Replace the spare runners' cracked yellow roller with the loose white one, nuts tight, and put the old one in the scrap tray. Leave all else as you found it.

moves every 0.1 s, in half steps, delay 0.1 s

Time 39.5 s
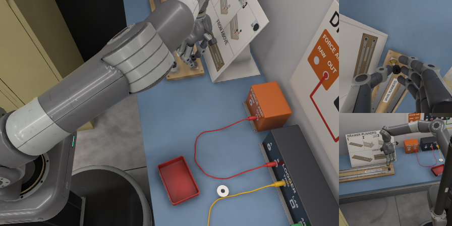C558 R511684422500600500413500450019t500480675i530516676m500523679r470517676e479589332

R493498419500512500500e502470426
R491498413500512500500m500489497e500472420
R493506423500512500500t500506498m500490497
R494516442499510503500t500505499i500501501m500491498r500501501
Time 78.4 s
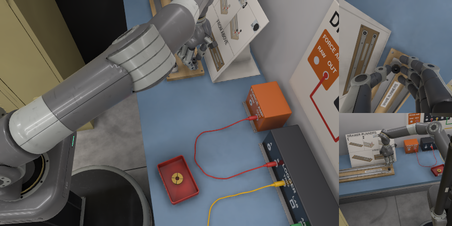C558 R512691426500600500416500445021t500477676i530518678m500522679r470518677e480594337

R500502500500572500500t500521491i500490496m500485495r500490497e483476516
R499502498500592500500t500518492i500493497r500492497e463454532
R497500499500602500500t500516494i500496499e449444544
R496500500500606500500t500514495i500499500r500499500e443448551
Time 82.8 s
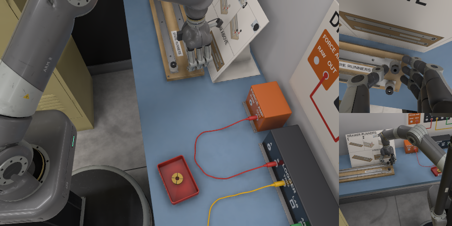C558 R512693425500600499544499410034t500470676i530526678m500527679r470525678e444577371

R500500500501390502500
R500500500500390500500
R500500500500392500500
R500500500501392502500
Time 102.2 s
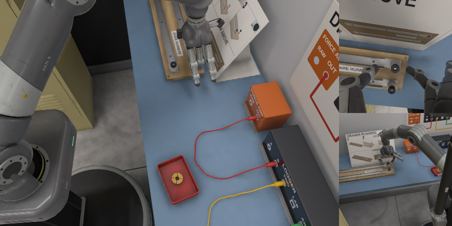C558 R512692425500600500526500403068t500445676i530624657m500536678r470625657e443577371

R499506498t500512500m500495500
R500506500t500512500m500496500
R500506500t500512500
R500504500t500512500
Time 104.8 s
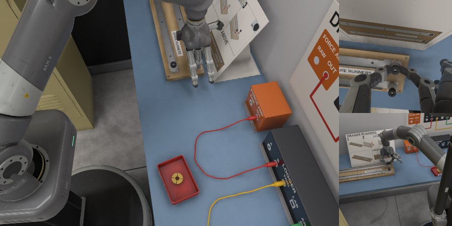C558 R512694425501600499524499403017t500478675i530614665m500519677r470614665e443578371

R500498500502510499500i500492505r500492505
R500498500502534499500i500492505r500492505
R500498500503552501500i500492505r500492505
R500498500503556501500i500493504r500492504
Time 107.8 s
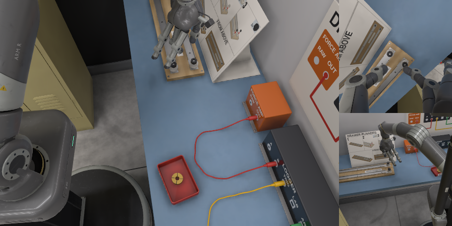C558 R502669424501600501428501430040t500467675i530623658m500530678r470624658e426566371

R479478496
hold
hold
hold
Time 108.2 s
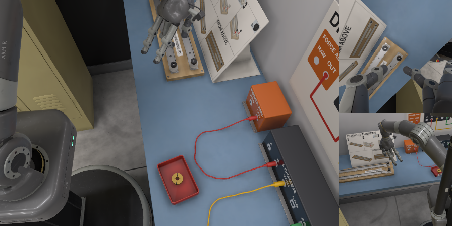C558 R497663423500600500428501430040t500467676i530625657m500530678r470624657e421561368

hold
hold
hold
hold
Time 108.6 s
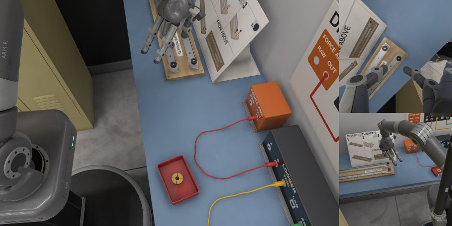C558 R497663423500600500429500430040t500467676i530625657m500530678r470625657e421562368

hold
hold
hold
hold
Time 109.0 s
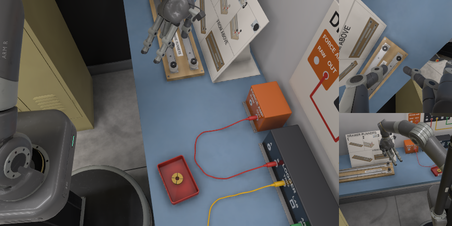C558 R497663423500600500429500430040t500467676i530625657m500530678r470625657e421562368

done
